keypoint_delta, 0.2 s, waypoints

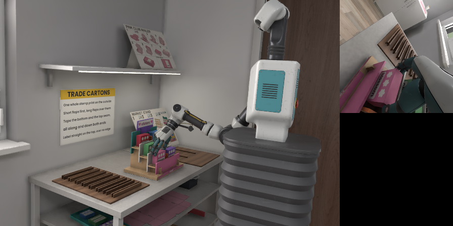R -30 449 1608, -28 95 16, -49 0 -87, 79, tips 16 0 125, 24 95 126, 6 95 125, -10 43 56, -22 42 51. Base. Camera 575, 1 15 99, 100 -6 0

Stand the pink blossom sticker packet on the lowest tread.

R498502500496500487510501514t500512501i499494500m500494500r500499500l501500500 B500500500
